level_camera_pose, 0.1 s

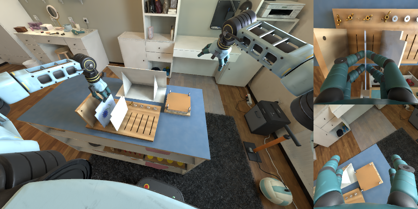R 293 270 542, 14 79 60, 76 30 -58, 112, tips 19 -66 131, 19 66 131, -19 66 131, -19 -66 131. L -309 450 428, 0 100 0, 98 0 -21, 0, tips 19 5 130, 19 -7 131, -19 -6 130, -19 6 130. Base. Head 17 50. Camera 1425, 0 76 64, 100 0 0
R573567386514579560576530442112t500500500i500500500m500500500r500500500 L423613357500600500598500479000t500500500i500500500m500500500r500500500 B500500500 E500500

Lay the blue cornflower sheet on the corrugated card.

L423599357500600502598500481000t500471479i500540464m500540465r500461465
